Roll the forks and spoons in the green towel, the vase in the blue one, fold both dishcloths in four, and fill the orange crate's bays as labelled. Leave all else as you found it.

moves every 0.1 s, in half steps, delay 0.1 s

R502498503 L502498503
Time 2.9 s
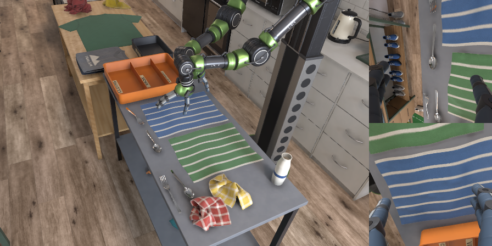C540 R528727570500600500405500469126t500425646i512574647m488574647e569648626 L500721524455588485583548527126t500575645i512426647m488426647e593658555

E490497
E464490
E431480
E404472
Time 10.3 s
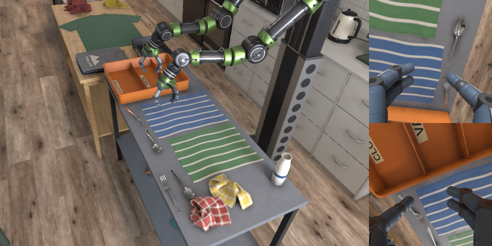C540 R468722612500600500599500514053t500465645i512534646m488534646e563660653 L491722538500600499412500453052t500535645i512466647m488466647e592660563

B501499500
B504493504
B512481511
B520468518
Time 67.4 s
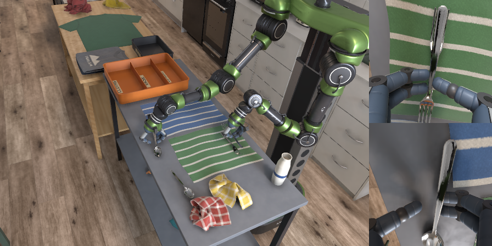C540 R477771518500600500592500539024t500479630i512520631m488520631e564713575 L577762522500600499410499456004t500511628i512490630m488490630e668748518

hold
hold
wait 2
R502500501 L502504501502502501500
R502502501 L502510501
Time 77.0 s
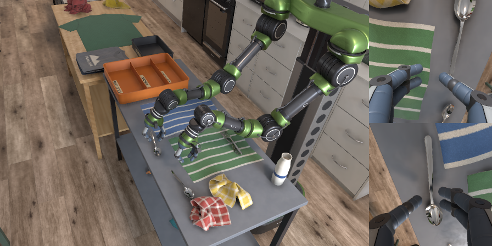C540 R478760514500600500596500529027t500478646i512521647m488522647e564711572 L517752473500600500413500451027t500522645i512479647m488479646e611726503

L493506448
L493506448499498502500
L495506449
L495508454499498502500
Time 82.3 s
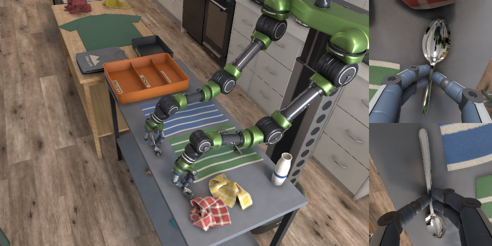C540 R479767514500600500596500529002t500491645i512510647m488509647e564711572 L514767452500600500414500449002t500510645i512492647m488490646e609722494

hold
hold
R502492501 L502492501
R502486501 L502484501
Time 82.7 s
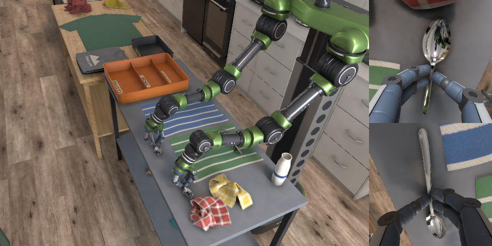C540 R479767514500600500596500529002t500491645i512510646m488509646e564711572 L514767452500600500414500449002t500510645i512492647m488490646e609722494

R502480501 L502478501
R503478503 L501478503
R503476503 L503478503
R504476506 L501476507
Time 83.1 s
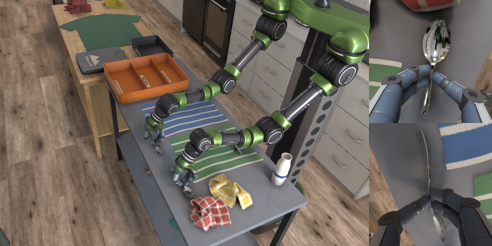C540 R478765514500600500596500529000t500492644i512508646m488508646e564711572 L514765452500600500414500449002t500510645i512492647m488490646e609722493

R507472508 L501472512
R510470511 L500468515
R511466514 L500464520
R513466515 L502466521
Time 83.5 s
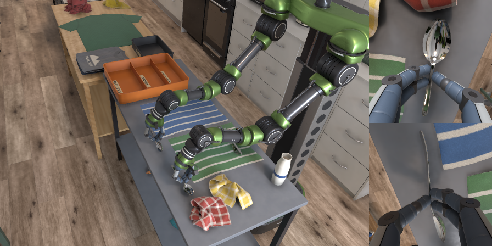C540 R479760515500600500596500529000t500492644i512508646m488508646e565712573 L514760453500600500414500449002t500510645i512492647m488490646e608721494

R508474510 L501476516
hold
hold
hold
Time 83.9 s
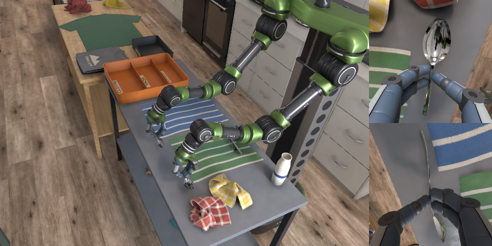C540 R481756517500600500596500529000t500492644i512508646m488508646e566714574 L514756456500600500414500449002t500510645i512492647m488490646e608721495

R508494512t500505498 L505494527
R515490525 L506490554500502500500
R518488533 L508486572
R519486535 L509486577500504500500
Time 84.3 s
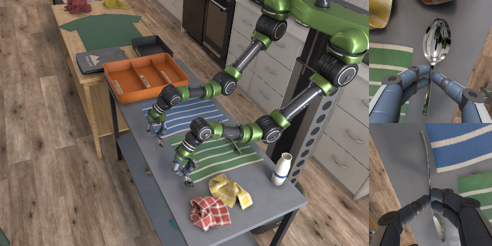C540 R481755518500600500596500529000t500492644i512508646m488507646e567715575 L514756460500600500414500449002t500510645i512492647m488490646e608722497

R517486534 L507486576
R518486533 L507488576500504500500
R518488533 L508488574
R518488533 L508488572500504500500
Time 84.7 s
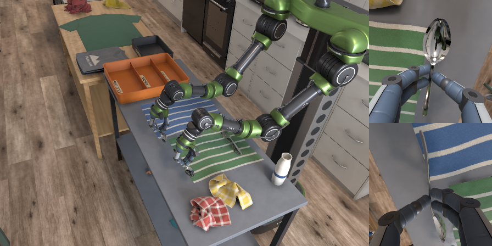C540 R484753524500600500596500529000t500492644i512508646m488507646e569720579 L515753473500600500413500451002t500510645i512492647m488490646e610725503

R521488536 L513488572
R525488536 L522490572500504500500
R534490540 L536492565
R540490543 L551494561500504500500
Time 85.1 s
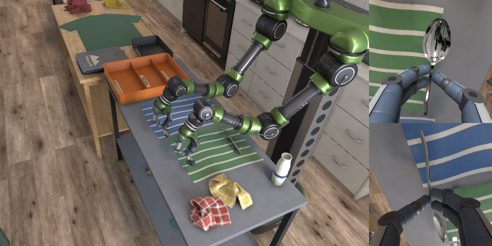C540 R488751530500600500596500529000t500492644i512508646m488507646e572724582 L517752486499600499412499452002t500510645i512492647m488490646e612728508

R549492547 L564496556
R552494549 L572498553501502498500
R557496548 L577500553501502498500
R557496548 L578500551501504498500
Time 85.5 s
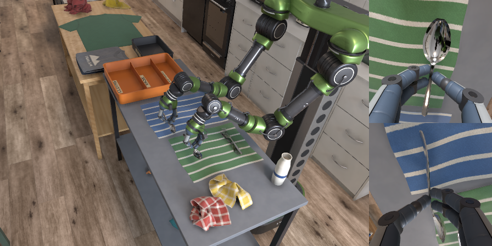C540 R495750538500600500596500529000t500492644i512508646m488507646e578730587 L527751496499600499411499454002t500510645i512492647m488490646e620734513

R558496547 L578500550t500494498i500509496m500506498
R560496547 L580500546
R564496543 L582504542500502500500
R569496541 L583506539
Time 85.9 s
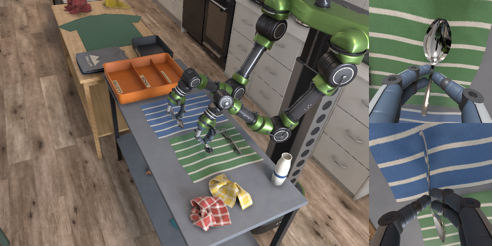C540 R505750546500600500596500529000t500492644i512508646m488507646e586737593 L541751505499600500410499456002t500510645i512493646m488490646e631740516

R573498538 L587508536
R575498537 L589508532501502498500
R576498535 L587510531
R576498535 L586510529
